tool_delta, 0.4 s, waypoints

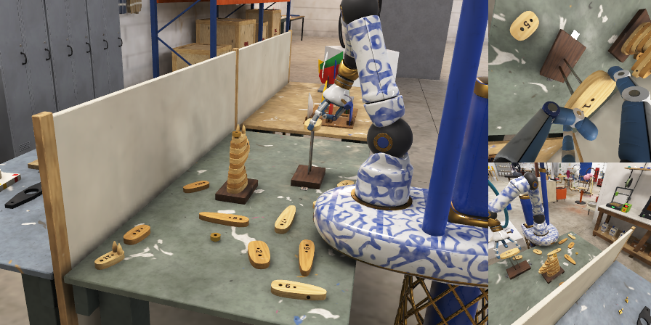R 282 422 1525, -33 94 9, -91 -34 24, 98, tips 0 27 97, 66 35 149, -63 32 149. Base. Camera 627, 1 35 94, 100 -3 0

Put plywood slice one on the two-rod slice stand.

R500498506500500500485t500500500i486498503m514498502 B500500500
